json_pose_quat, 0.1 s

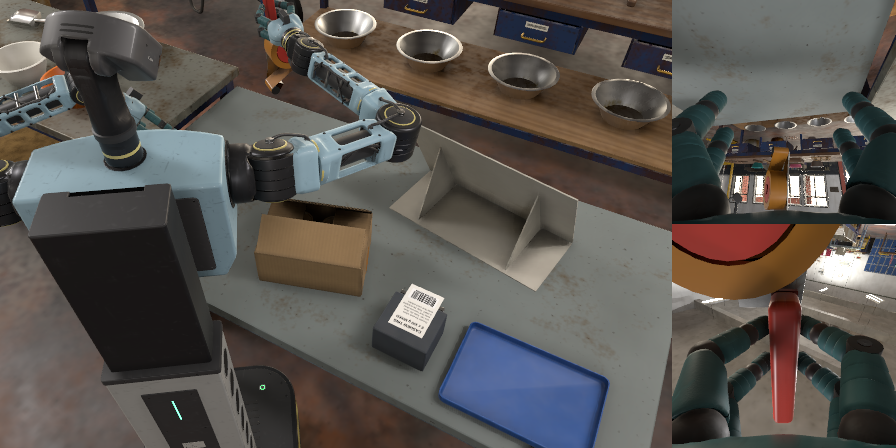R 660 -252 1173, 94 34 3, -34 93 -11, 15, tips 19 -15 130, 19 16 130, -19 15 130, -19 -16 130. L 456 45 1001, 35 -45 -82, 80 61 0, 96, tips 19 56 131, 19 -55 131, -19 -56 131, -19 55 131. Base. Camera -693 -273 1839, 68 -7 -73, -11 -99 -1
{"right": {"position": [0.660, -0.252, 1.173], "rotation": [0.713, -0.159, 0.677, 0.085], "gripper": 0.015, "thumb": [0.019, -0.015, 0.130], "index": [0.019, 0.016, 0.130], "middle": [-0.019, 0.015, 0.130], "ring": [-0.019, -0.016, 0.130]}, "left": {"position": [0.456, 0.045, 1.001], "rotation": [0.267, 0.424, 0.855, -0.132], "gripper": 0.096, "thumb": [0.019, 0.056, 0.131], "index": [0.019, -0.055, 0.131], "middle": [-0.019, -0.056, 0.131], "ring": [-0.019, 0.055, 0.131]}, "base": [0.000, 0.000, 0.000]}

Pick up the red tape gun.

{"right": {"position": [0.668, -0.244, 1.212], "rotation": [0.697, -0.184, 0.670, 0.175], "gripper": 0.000, "thumb": [0.019, 0.005, 0.120], "index": [0.019, -0.017, 0.111], "middle": [-0.019, -0.018, 0.110], "ring": [-0.019, 0.017, 0.111]}, "left": {"position": [0.456, 0.046, 1.001], "thumb": [0.019, 0.056, 0.132], "index": [0.019, -0.056, 0.131], "ring": [-0.019, 0.056, 0.131]}}
